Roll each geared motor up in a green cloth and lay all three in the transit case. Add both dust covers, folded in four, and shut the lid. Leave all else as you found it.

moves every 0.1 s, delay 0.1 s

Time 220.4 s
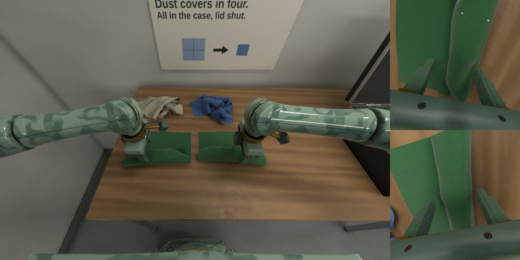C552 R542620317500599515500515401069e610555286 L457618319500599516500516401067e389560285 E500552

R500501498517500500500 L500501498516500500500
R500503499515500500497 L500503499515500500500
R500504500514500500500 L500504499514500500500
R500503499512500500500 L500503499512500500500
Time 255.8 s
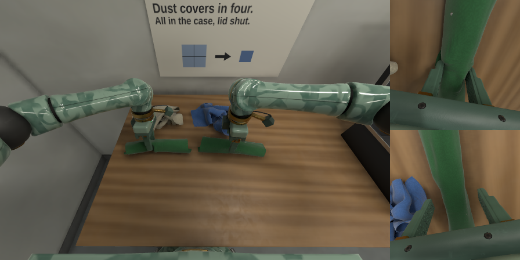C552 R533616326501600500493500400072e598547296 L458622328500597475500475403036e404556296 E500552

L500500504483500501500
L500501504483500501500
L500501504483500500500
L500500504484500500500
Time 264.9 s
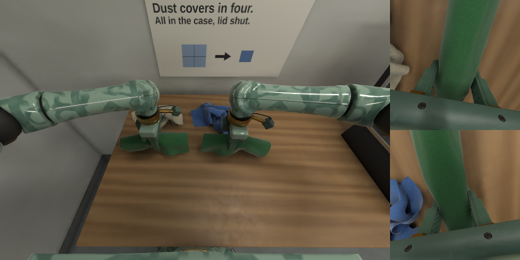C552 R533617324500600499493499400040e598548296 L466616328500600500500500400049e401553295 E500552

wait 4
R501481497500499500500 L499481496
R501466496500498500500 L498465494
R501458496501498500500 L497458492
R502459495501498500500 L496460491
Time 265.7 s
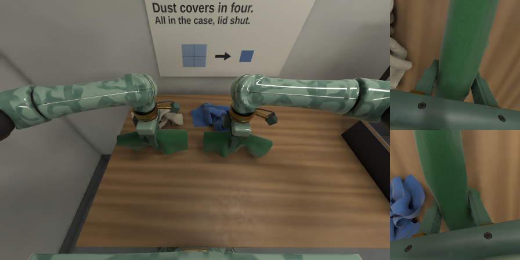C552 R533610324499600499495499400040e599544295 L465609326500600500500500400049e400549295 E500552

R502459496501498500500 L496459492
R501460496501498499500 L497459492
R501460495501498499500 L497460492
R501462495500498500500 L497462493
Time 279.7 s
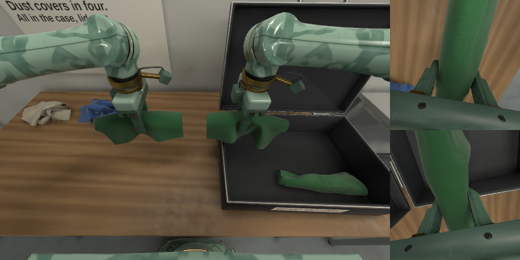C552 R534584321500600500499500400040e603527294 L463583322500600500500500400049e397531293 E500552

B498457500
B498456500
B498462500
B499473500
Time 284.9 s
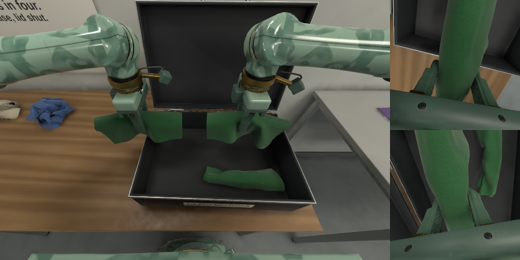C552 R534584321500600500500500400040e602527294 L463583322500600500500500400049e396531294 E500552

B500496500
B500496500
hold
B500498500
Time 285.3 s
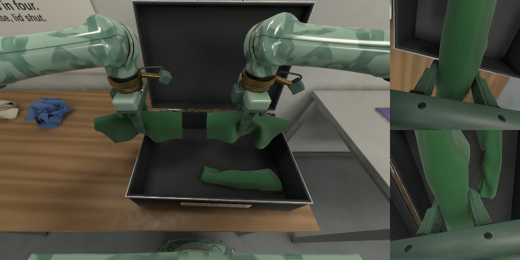C552 R534584321500600500500500400040e602527294 L463583322500600500500500400049e396531293 E500552

hold
B500499500
B500498500
B499494500
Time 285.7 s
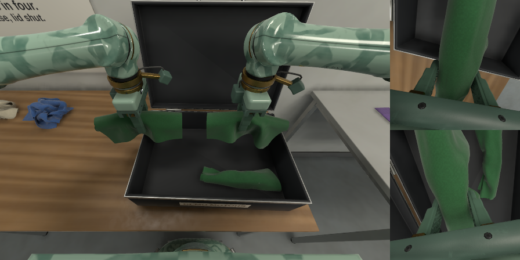C552 R534584321500600500500500400040e602527294 L463583322500600500500500400049e396531293 E500552

B499489500
B500489500
hold
hold
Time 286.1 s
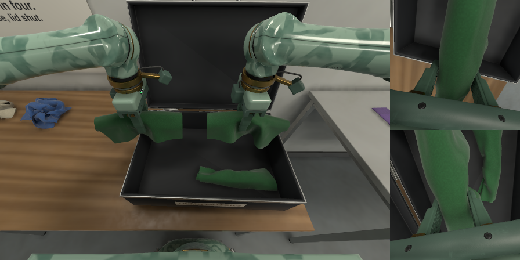C552 R534584321499600500499500400040e601527294 L462583322500600500500500400049e395531294 E500552

hold
hold
hold
hold
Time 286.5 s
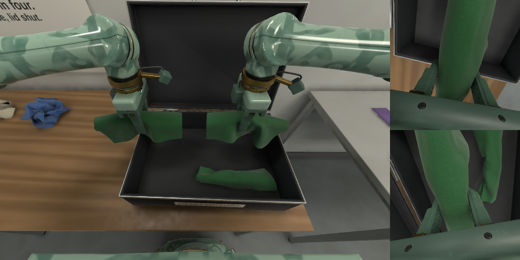C552 R534584321500600500500500400040e602527294 L463583322500600500500500400049e396531293 E500552

hold
hold
hold
hold
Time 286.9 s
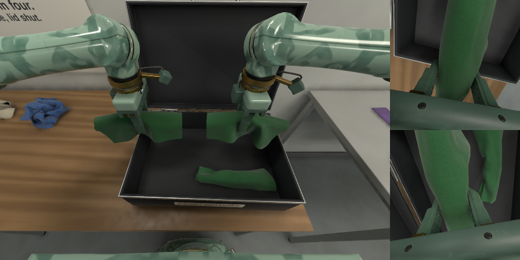C552 R534584321500600500499500400040e602527294 L463583322500600500500500400049e396531293 E500552

hold
E492500
E478500
E469500
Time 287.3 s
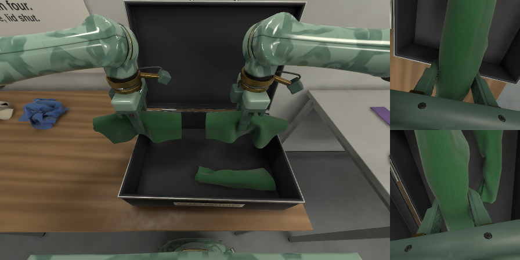C552 R533584322500600500501500400040e601527295 L461583321500600500502500400049e395531292 E499552

E474500
hold
hold
hold
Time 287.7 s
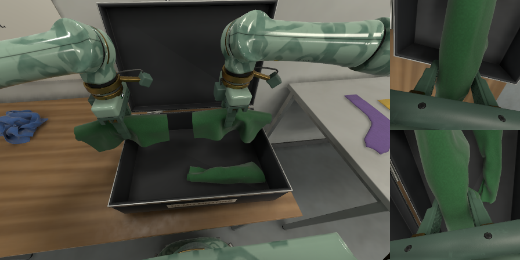C552 R523584325500600500511500401040e594527305 L452583317500600500512500401049e389531281 E493552

hold
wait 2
R498508504500501500500
R496520510
R494526512500502500500
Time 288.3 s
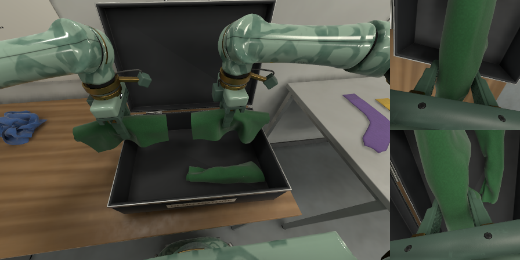C552 R522587327500600500511500401040e593528306 L452583316500600500512500401049e389531281 E493552

R495524511501502500500
R497524507
R499525502500500500500
R500526500
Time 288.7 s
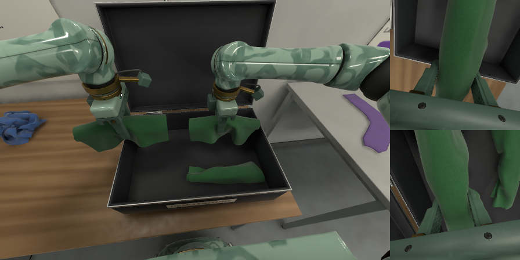C552 R521599331500600501509501400040e590536308 L452583316500600500512500401049e389531281 E493552

R500525499
R500519497
R501512494
R502509492
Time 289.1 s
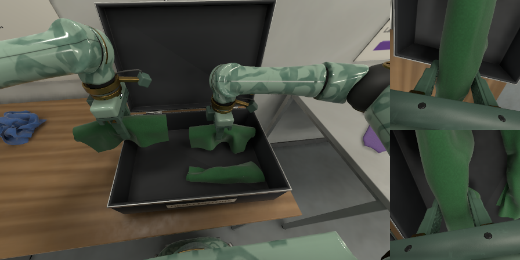C552 R521609330500600500509500400040e589543308 L452583316500600500512500401049e389531280 E493552

R502508491
R501508488
R502509485
R502508483
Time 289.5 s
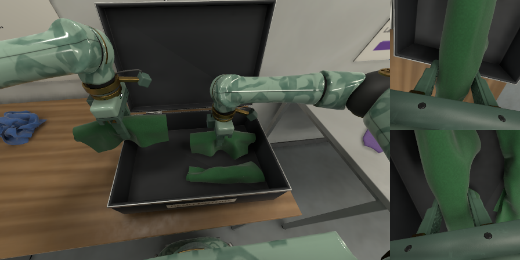C552 R521614326500600500509500400040e590546307 L452583316500600500512500401049e389531280 E493552

R503508483
R502507485
R502506486
R502505486
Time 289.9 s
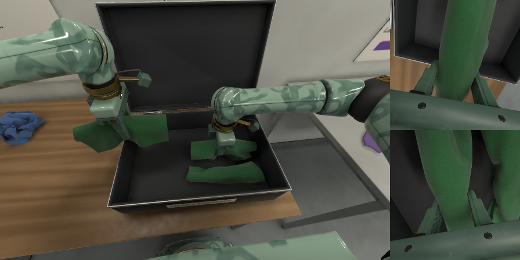C552 R522619320500600500509500400040e592549306 L452583316500600500512500401049e389531280 E493552

R502505485
R502504486
R502503488
R501500492
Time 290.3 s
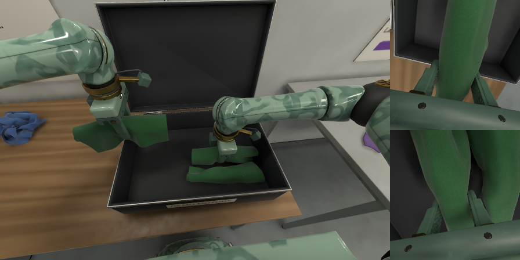C552 R523622314500600500509500400040e593551305 L452583316500600500512500401049e389531280 E493552

hold
hold
hold
R500499499
R500500499
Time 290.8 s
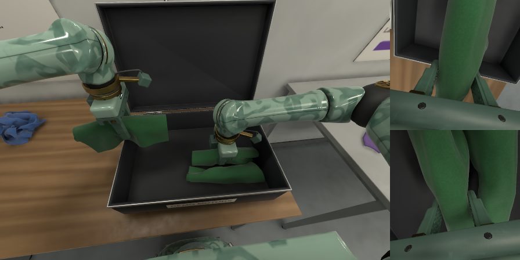C552 R523622313500600500509500400040e593551305 L452583316500600500512500401049e389531280 E493552

R500501499
R500502499
R500502498
R501501498500501500500
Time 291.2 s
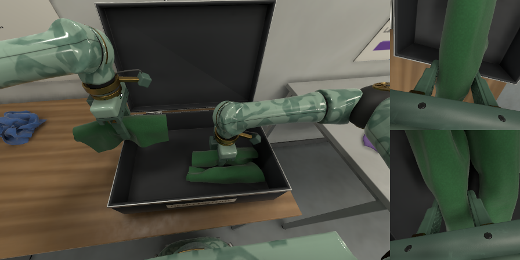C552 R523624313500600500509500400040e593552305 L452583316500600500512500401049e389531280 E493552

R501501499
R500502498
R500497499
hold
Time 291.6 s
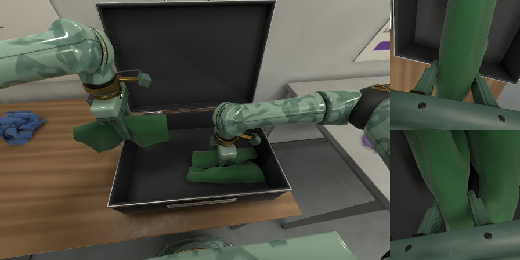C552 R523624313500600500508500400040e593553305 L452583316500600500512500401049e389531281 E493552

hold
hold
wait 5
R501498499500500500510
R501500499500500500508
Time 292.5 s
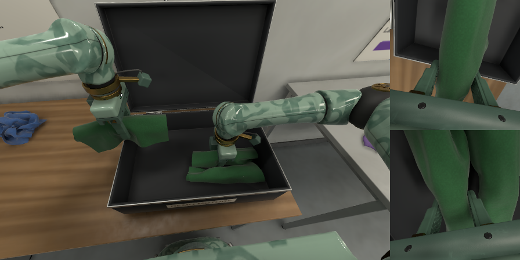C552 R523624313500600500508500400040e593552305 L452583316500600500512500401049e389531280 E493552

hold
R500500499500499500505
R500495499
R501488499
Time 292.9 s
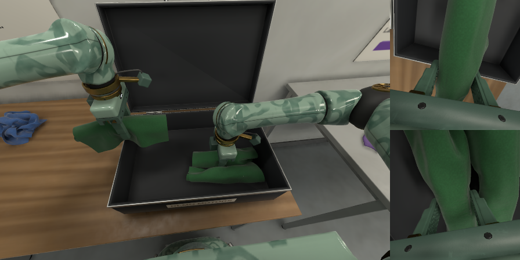C552 R523624313500600500509500400054e593552305 L452583316500600500512500401049e389531281 E493552

R504476499
R507465498
R509459498
R511459498
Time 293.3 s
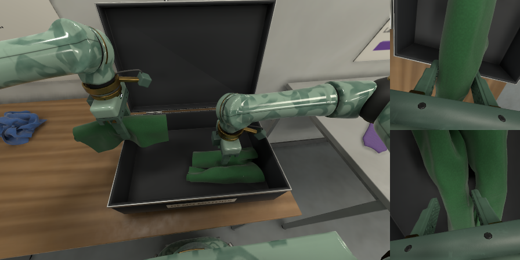C552 R525615313500600500509500400053e596546305 L452583316500600500512500401049e389531281 E493552

R518463498
R527466498
R533467498
R532469498
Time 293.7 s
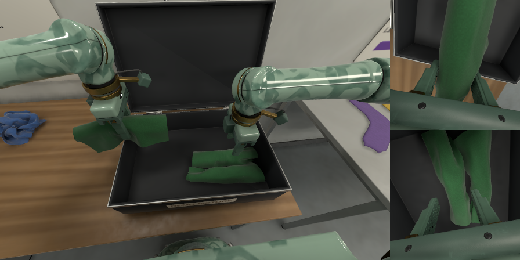C552 R532599312500600500509500400053e604536301 L452583316500600500512500401049e389531281 E493552

R519481498
R507493498
R501499499
hold
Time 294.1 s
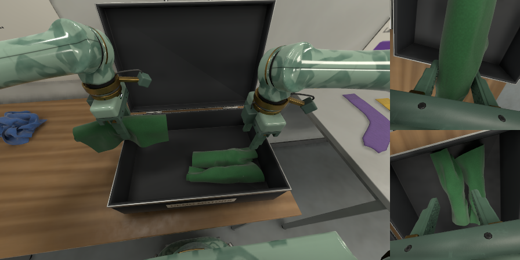C552 R541591312500600500509500400053e611531295 L452583316500600500512500401049e389531281 E493552

hold
hold
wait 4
R519497499 L513498503502500500500
R537496499 L527498506503501500500
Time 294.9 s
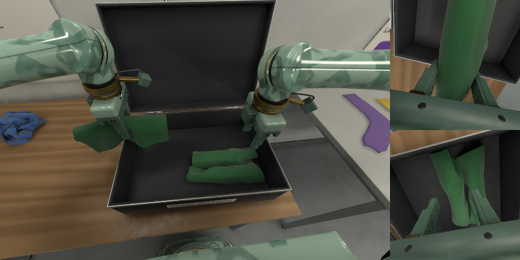C552 R541591312500600500509500400053e611531295 L452583316500600500512500401049e389531281 E493552

R546495498 L534497507504501501500
R546495498 L533497508505501501500
R544495498 L531499508504501500500
R544495498 L531499508504501499500
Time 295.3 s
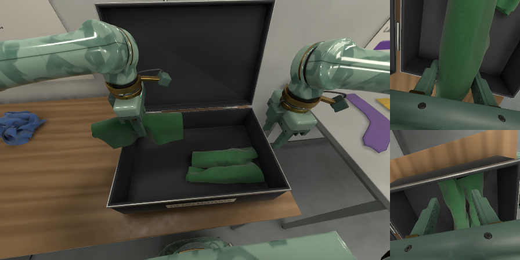C552 R558589311500600500509500400053e624533281 L464583320498600506511506401049e399530288 E493552

R545495499 L532498508504501499500
R542496498500501500500 L532497508504501500500
R526497498 L532498508505501500500
L532499508504501500500
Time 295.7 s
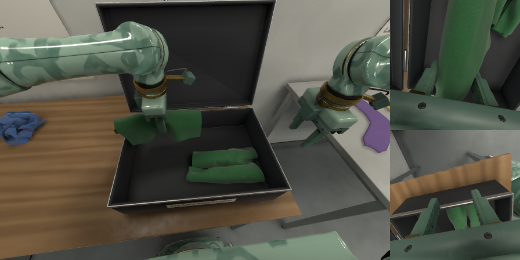C552 R577587311499600500509500400053e633535265 L478583323498599511509511401049e410530294 E493552

R500499500 L534500510503501500500
R500500500500500499500 L537500511
L540500512
L540501512
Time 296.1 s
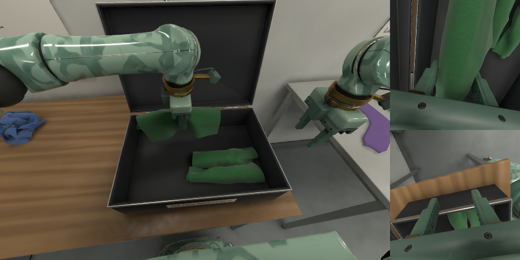C552 R579587311500600500508500400053e634535263 L493584328498599515508515402049e425530298 E493552

L539501512e541509504
L538501512e540509501
L539501512
L537502512
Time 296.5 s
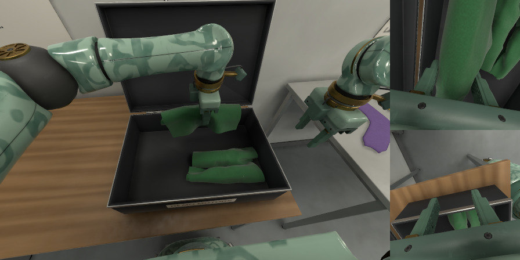C552 R579587311500600500508500400053e633535263 L510586333498599515508515401049e443533300 E493552

L525509510
L513516509
L506521509
L504521508
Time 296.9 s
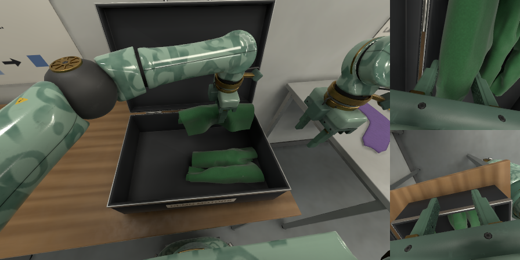C552 R579587311500600500508500400053e633535263 L521591338498599515508515401049e457537298 E493552

L503522505
L501523502
L499523501
L499522500
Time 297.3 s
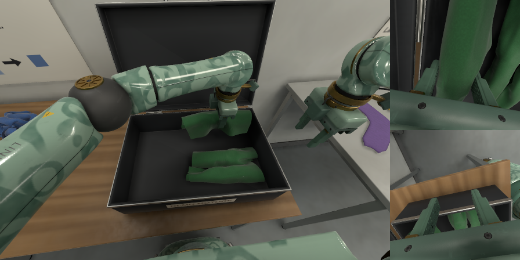C552 R579587311500600500508500400053e633535263 L523601341498599515508515401049e460544297 E493552

L499519499
L500513497
L500510496
L500510495
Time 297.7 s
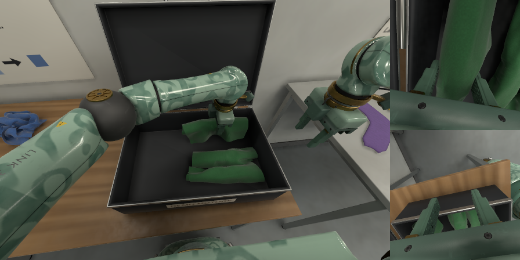C552 R579587311500600500508500400053e633535263 L523610341499599515509515402049e461549296 E493552

L501509494
L501508492
L501507490
L501507490
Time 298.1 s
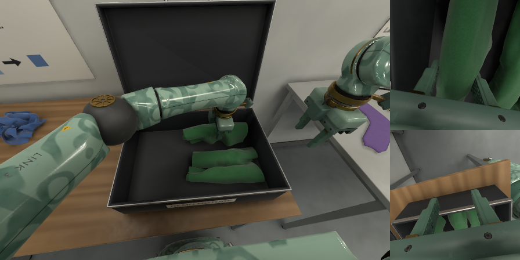C552 R579587311500600500508500400053e633535263 L523615338499599515509515402049e461552296 E493552

L501506491
L501505492
L501504493
L501503493
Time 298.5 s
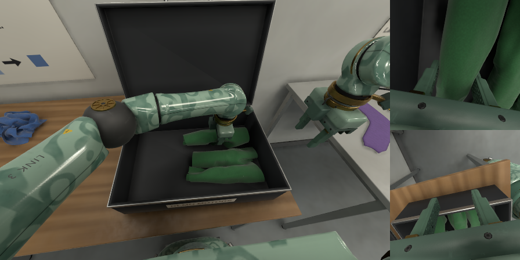C552 R579587311500600500508500400053e633535263 L523619335499599515509515402049e460554296 E493552

L501501495
hold
hold
hold
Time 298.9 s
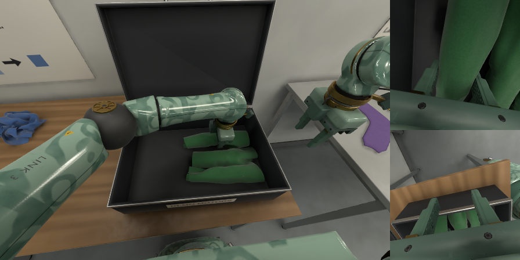C552 R579587311500600500508500400053e633535263 L524621333499599515509515402049e459555295 E493552

hold
hold
L499496499
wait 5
L500498499
L500500499
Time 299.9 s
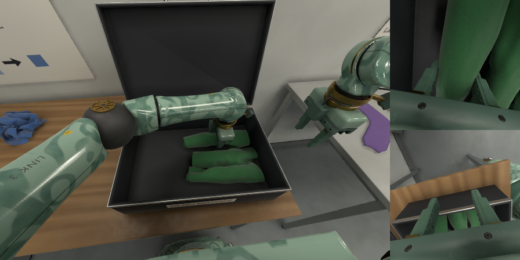C552 R579587311500600500508500400053e633535263 L524621333499599515509515402049e459555296 E493552

L500501499
L500501498
L500501498
L500502498
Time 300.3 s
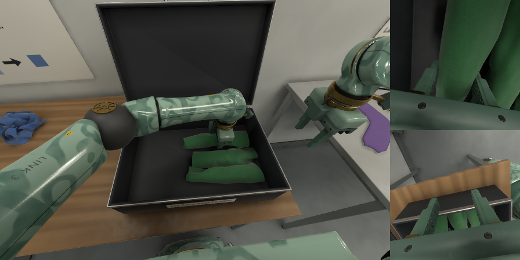C552 R579587311500600500508500400053e633535263 L524622333499599515509515401049e459556295 E493552

L500502498
L500502498
L500501498
L500502498
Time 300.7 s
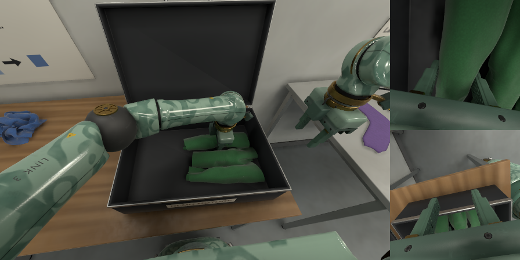C552 R579587311500600500508500400053e633535263 L524623333499599515509515402049e459557295 E493552

hold
L500500499
L500498500
hold
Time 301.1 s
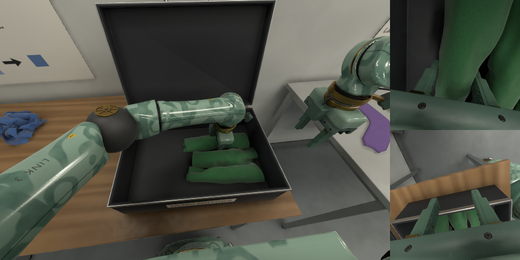C552 R579587311500600500508500400053e633535263 L524624332499599515509515402049e459557295 E493552

hold
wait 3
L500498499500500500505
hold
L500500500500500500510
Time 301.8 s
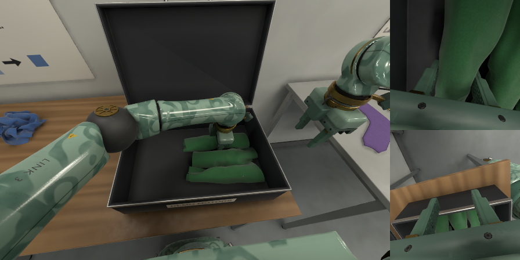C552 R579587311500600500508500400053e633535263 L524624332499599515509515401049e459557295 E493552

L500500500500500500507
L499499499500500500503
L499493499
L500485498
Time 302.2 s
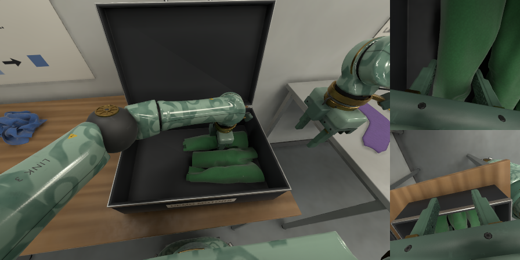C552 R579587311500600500508500400053e633535263 L524624332499599515509515401058e459557295 E493552

L499472496
L498461494
L497456493
R497499499500500500497 L493459493499500500500
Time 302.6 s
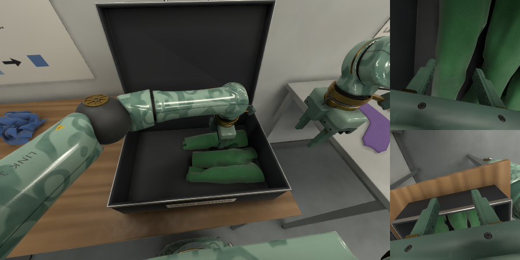C552 R579587311500600500508500400053e633535263 L523613331499599515509515402062e457551297 E493552

R490499499 L482465491496499500500
R482498500500499500500 L471472489494498500500
R478498500 L467474488493498499500
R478497500500499500495 L466475487492497499500
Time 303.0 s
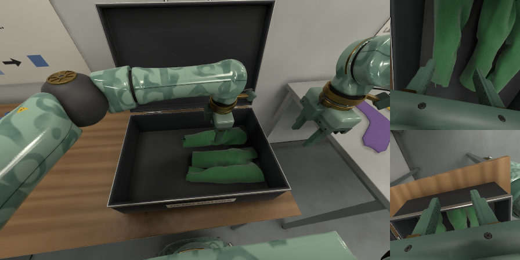C552 R575587311500600500509500400050e632535267 L516598327499599511510511401062e447541300 E493552

R479497499 L467474487492497500500
R479498499500499500500 L466477487493498500494
R479498499 L463486486
R479498500500499500495 L459494485498500501495
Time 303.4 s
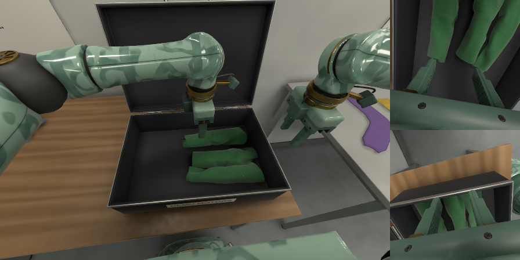C552 R566586311500600500510500401045e628533274 L502588322501600502513502401056e433534300 E493552

R479498500 L458497485
R479498499500499501500 L459497485499500500494
R479498499 L459497485
R479498499500499500495 L458497485499500501494
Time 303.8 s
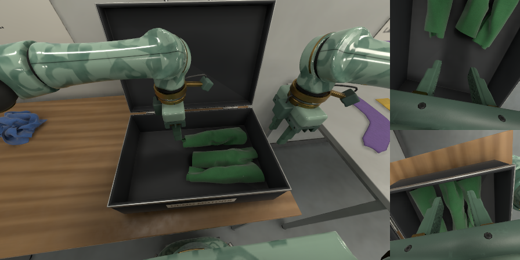C552 R557585311500600500511500401040e623532282 L485586316501600501513501401045e415532296 E493552

R479498500 L458498486
R480498500500499500500 L459498486499500501494
R480498499 L459498485
R482498499 L463498486
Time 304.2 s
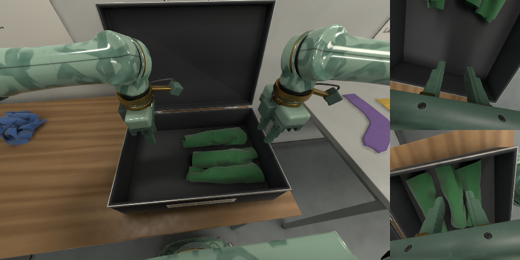C552 R548585311500600500513499401035e617530289 L468585310500600501513500401033e399531288 E493552

R489498499501499500500 L479498492
R497499500501499501497 L494499497
R501500500500500501500
hold
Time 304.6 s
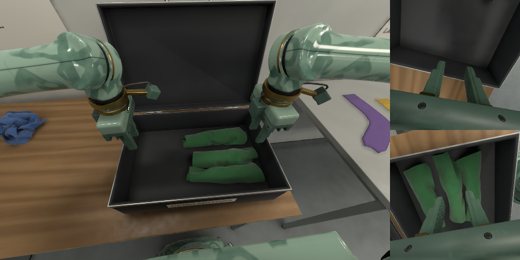C552 R543584311500600500514500401034e614529293 L458584307500600500513500401033e391531282 E493552

L499500500
hold
hold
hold
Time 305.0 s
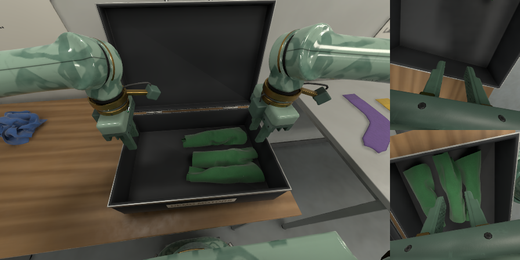C552 R543584311500600500513500401032e614530293 L458584307500600500513500401033e391531282 E493552

hold
hold
B500503500
B500509500
